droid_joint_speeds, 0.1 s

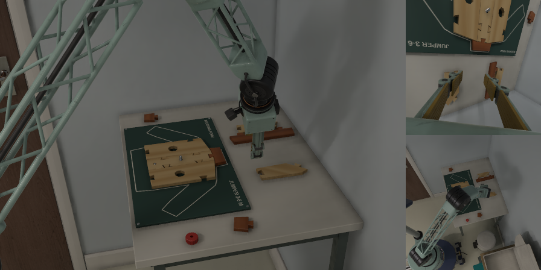R joints -29 41 106 62 24 -22, 731 529 101, 12 48 -87, 5 87 49, 70. Torso joints 80. Base. Camera 359 -657 903, 15 83 -53, 98 -20 -3

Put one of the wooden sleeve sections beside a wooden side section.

[-0.19, -0.06, 0.19, 0.73, -0.86, -0.83, 0.60, 0.000, 0.000, 0.000, 0.00]
